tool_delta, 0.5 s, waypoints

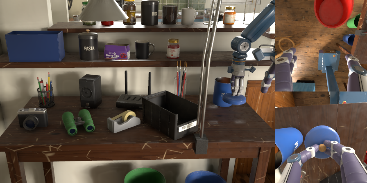R 476 518 1296, 1 100 0, 3 0 -100, 10, tips 0 -13 145, 12 14 146, -12 14 146. L 355 282 663, 0 100 0, -3 0 100, 126, tips 0 75 145, 12 -74 147, -12 -74 147. Camera 642, 0 37 93, 100 0 0

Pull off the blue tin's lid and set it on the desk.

R500500562500499500490t500518491i500486494m500485494 L499500500500500500500
